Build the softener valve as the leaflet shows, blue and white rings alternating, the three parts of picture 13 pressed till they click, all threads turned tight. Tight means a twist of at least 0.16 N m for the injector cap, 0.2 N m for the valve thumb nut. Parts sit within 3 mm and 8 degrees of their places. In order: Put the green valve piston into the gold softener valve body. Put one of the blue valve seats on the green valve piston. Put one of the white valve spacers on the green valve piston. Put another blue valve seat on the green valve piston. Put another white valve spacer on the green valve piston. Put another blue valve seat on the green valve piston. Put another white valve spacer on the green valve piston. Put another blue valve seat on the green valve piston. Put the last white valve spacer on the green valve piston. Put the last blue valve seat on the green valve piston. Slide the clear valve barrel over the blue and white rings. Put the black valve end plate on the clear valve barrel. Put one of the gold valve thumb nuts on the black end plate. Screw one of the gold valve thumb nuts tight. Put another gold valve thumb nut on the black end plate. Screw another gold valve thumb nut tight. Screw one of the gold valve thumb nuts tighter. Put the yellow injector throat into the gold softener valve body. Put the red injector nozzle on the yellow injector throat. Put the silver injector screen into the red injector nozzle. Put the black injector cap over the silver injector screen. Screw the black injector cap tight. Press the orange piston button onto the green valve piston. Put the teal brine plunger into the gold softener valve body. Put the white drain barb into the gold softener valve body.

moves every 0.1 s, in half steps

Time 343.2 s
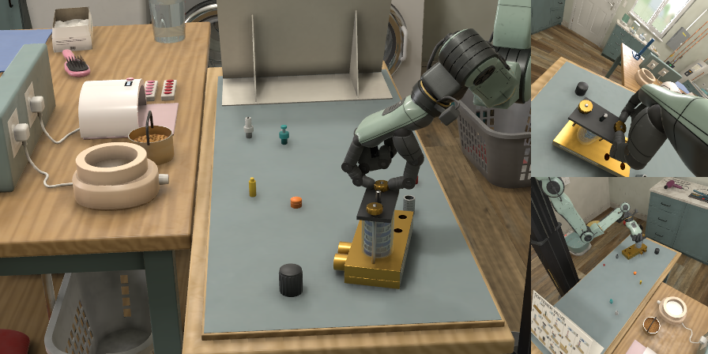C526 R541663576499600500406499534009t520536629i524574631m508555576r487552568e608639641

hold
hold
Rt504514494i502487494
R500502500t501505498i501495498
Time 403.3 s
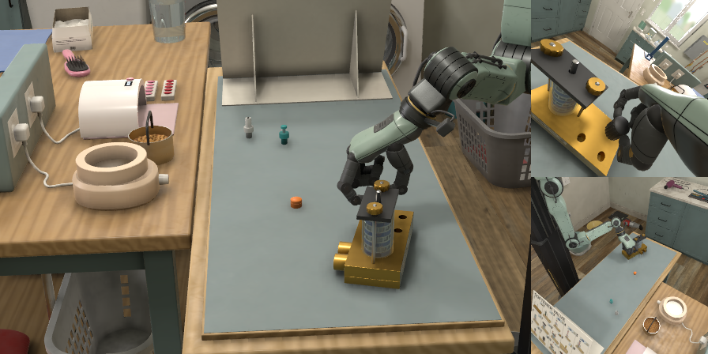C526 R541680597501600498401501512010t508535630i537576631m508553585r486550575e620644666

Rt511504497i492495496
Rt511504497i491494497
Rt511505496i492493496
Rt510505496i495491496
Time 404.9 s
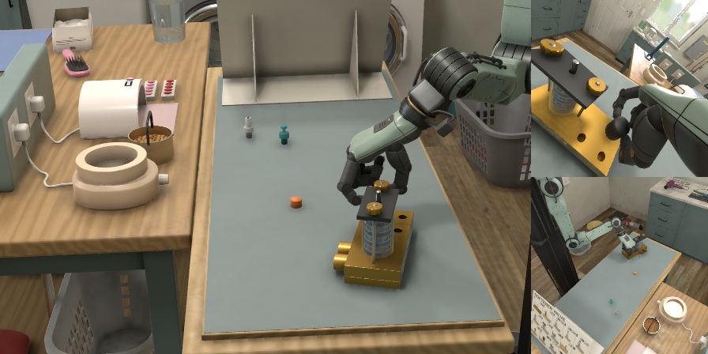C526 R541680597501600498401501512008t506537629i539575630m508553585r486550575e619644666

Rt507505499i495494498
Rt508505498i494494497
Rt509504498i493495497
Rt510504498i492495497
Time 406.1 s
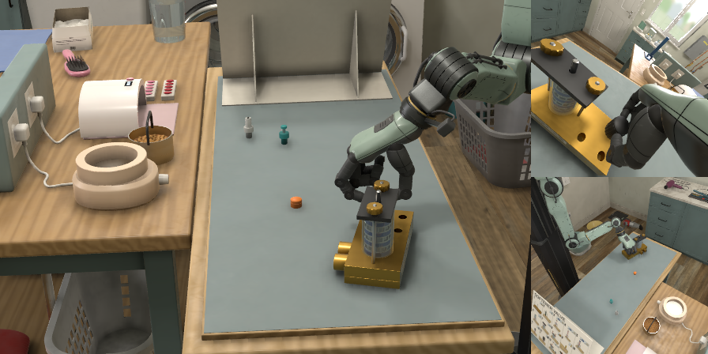C526 R542680597501600498401501512021t523528629i523583631m508553585r486550575e620644666

Rt489500500i510499500
Rt484503500i515496500
Rt485505500i513494500
Rt492506500i506494500
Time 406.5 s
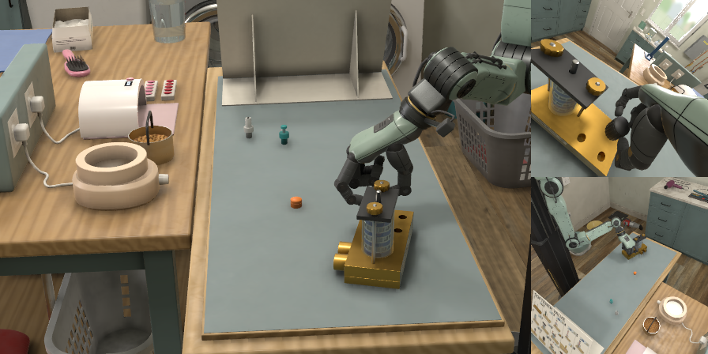C526 R541680597501600498401501512017t507530629i539580631m508553585r486550575e619644666

Rt500508499i499492498
Rt506510498i495490497
Rt508508499i495492498
R500500500t507506499
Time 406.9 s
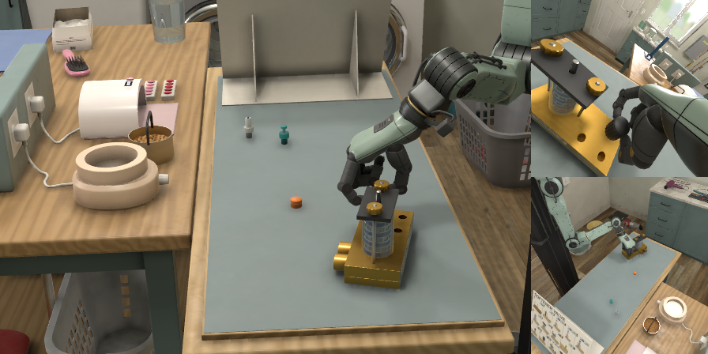C526 R541680597501600498401501513008t506536629i539574630m508553585r486550575e619644666

Rt508505498i495495497
Rt509505498i494495497
Rt510504498i493495497
Rt511504497i492495496
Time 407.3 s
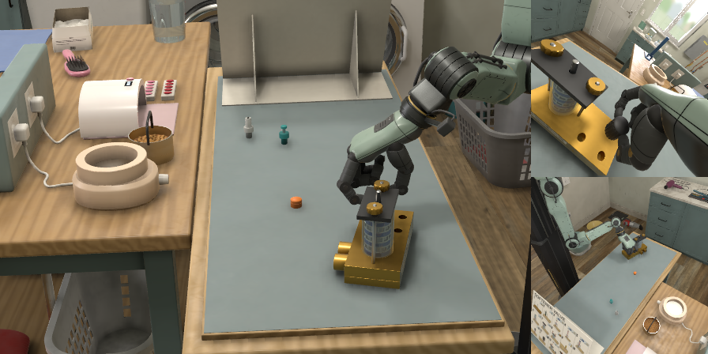C526 R542680597501600498401501512011t510535630i535578631m508553585r486550575e620644666

Rt512504497i492494496
Rt511505496i492492496
Rt509505496
Rt505497499i496499500
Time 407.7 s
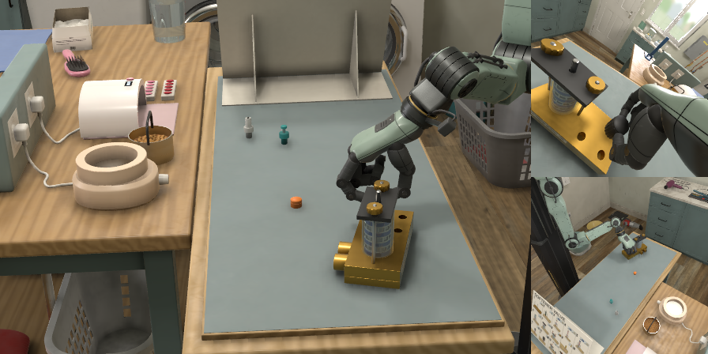C526 R542680597501600498401501512016t520532630i524581631m508553585r486550575e620644667

Rt503497499i499501500
Rt502497499i500504500
Rt499498499i502503499
Rt493500500i508501500
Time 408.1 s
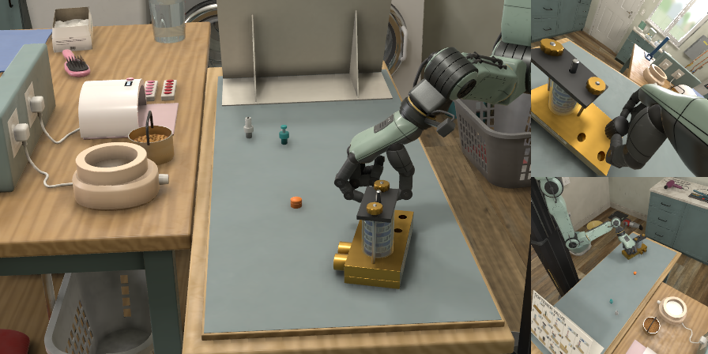C526 R542680597501600498401501512021t522528630i523583631m508553585r486550575e620644666

Rt486502500i514497500
Rt484505500i515494500
Rt489506500i509494500
Rt497507499i501493499
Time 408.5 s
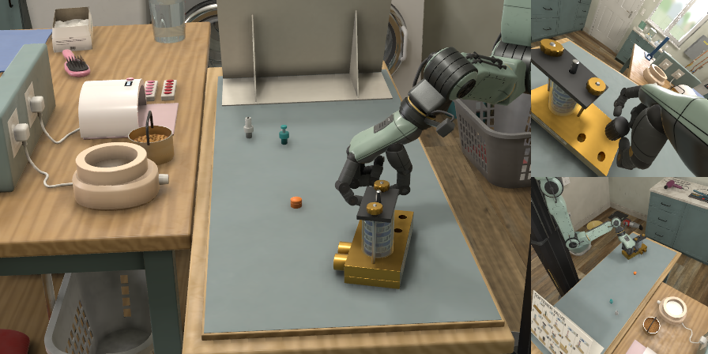C526 R541680597501600498401501512016t506531629i540580631m508553585r486550575e619644666

Rt504509499i496491498
Rt506510498i494490497
Rt507506499i495493498
Rt508505498i495494497
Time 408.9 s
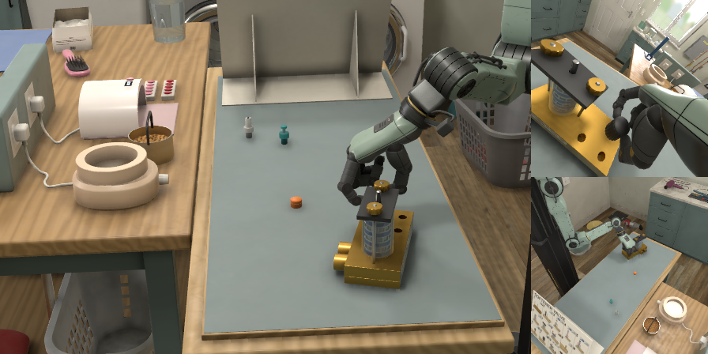C526 R541680597501600498401501512008t506536630i539575631m508553585r486550575e619644666

Rt509505498i494495497
R500502500t509505498i493495497
Rt510504497i492495496
Rt511504497i492494496
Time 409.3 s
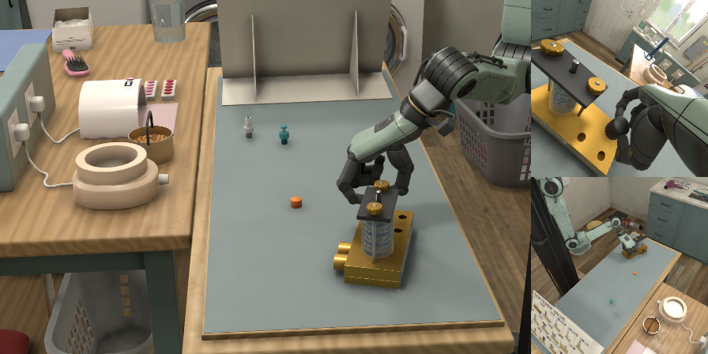C526 R542680597501600498401501512012t510535630i534578632m508553585r486550575e620644666

Rt511505496i493493496
Rt510505496i494491496
Ri497491497
Rt503497499i498500499
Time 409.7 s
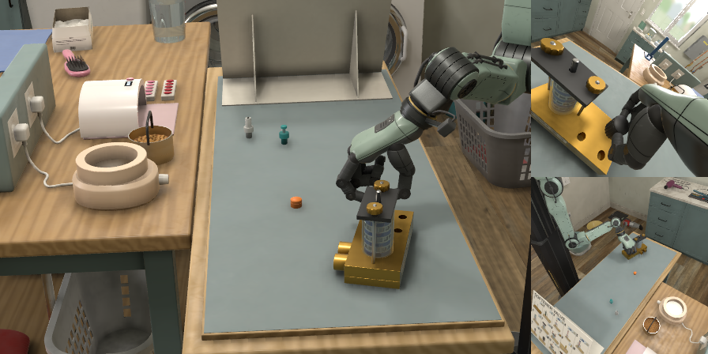C526 R542680597501600498401501512016t522532630i523581631m508553585r486550575e620644667

Rt501496499i499504500
Ri500504500
Rt495499500i505502500
Rt488501500i512498500
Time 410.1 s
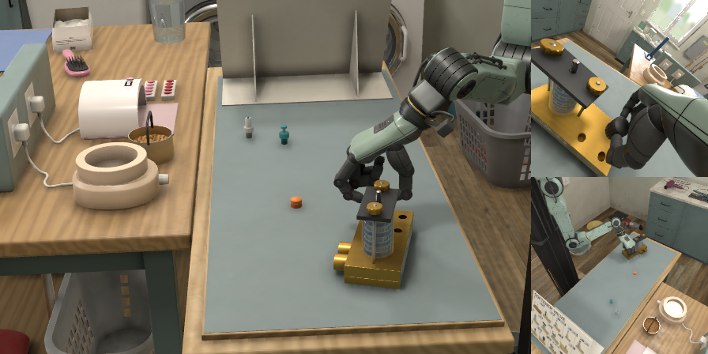C526 R541680597501600498401501512022t522528629i523584631m508553585r486550575e620644666

Rt484504500i516495500
Rt486505500i512494500
Rt494506499i505493499
Rt502508499i498492498
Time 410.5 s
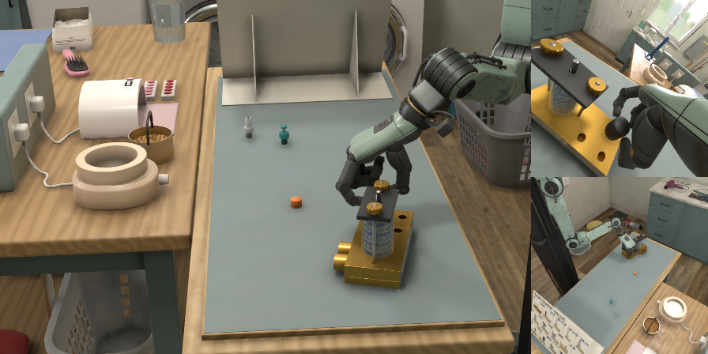C526 R541680597501600498401501512013t504533629i541578631m508553585r486550575e619644666

Rt506510498i494490497
Rt507507499
Rt507506499i495494498
Rt508505498i495495497
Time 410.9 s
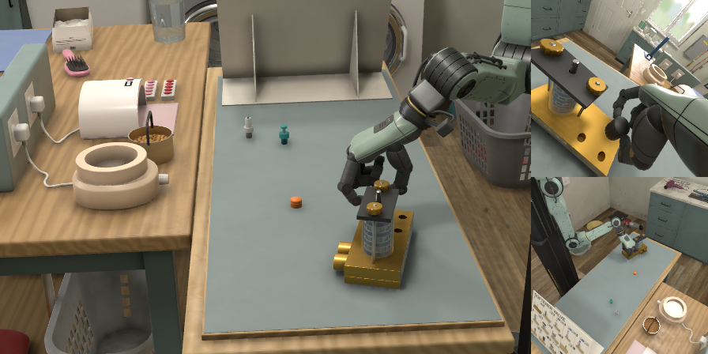C526 R541680597501600498401501512009t507536629i538574631m508553585r486550575e619644666

Rt509505498i493495497
Rt511504498i493495497
Rt511504497i492495496
Rt511504496i492493496
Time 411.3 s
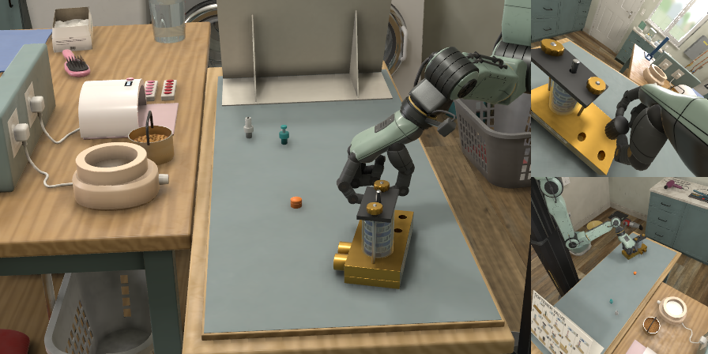C526 R542680597501600498401501512013t513534630i532580631m508553585r486550575e620644666

Rt511505496i493492496
Rt509506497i495491497
Rt504498499i497499500
Rt502497499i499502500
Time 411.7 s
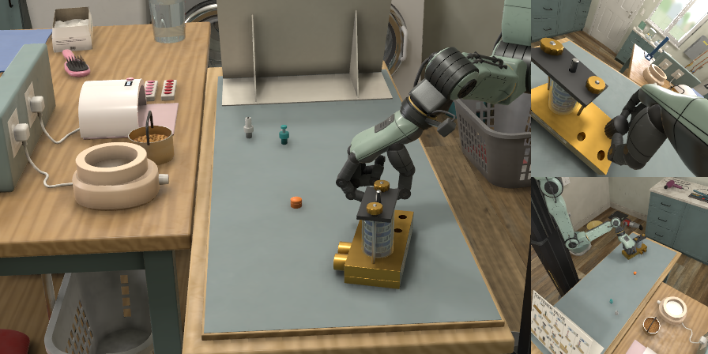C526 R542680597501600498401501512017t522531630i523581631m508553585r486550575e620644667

Rt501497499i500504500
Rt498498499i503503499
Rt492500500i510500500
Rt485502500i515496500
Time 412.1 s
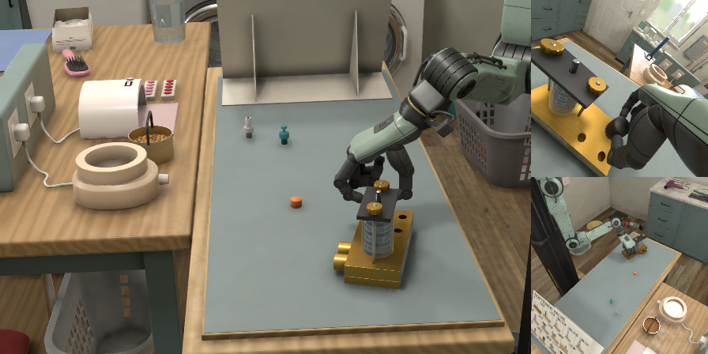C526 R541680596501600498401501512022t519528629i527584631m508553585r486550575e620644666

Rt484505500i514494500
Rt490506499i507494499
Rt499508499i500493499
Rt506510499i496491498
